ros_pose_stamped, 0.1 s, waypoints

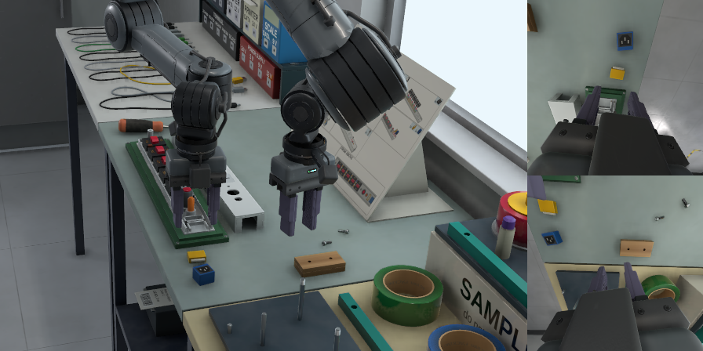R 219 -220 107, 0 0 -100, 98 22 0, 33. L 77 -99 74, 0 0 -100, -100 9 0, 50. Base. Camera -280 -1317 786, 33 83 -44, 94 -34 5
right_pose: {position: {x: 0.2186, y: -0.2204, z: 0.1070}, orientation: {x: 0.625, y: 0.780, z: 0.001, w: 0.001}}
right_gripper: {position: 0.0331}
left_pose: {position: {x: 0.0771, y: -0.0993, z: 0.0744}, orientation: {x: -0.676, y: 0.737, z: 0.001, w: 0.002}}
left_gripper: {position: 0.0501}
base: {forward: 0.0000, left: 0.0000, turn_left: 0.000}

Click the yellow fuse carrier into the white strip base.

right_pose: {position: {x: 0.2188, y: -0.2199, z: 0.1067}, orientation: {x: 0.626, y: 0.780, z: 0.001, w: 0.001}}
left_pose: {position: {x: 0.0755, y: -0.1063, z: 0.0627}, orientation: {x: -0.677, y: 0.736, z: 0.001, w: 0.000}}
base: {forward: 0.0005, left: -0.0003, turn_left: 0.000}
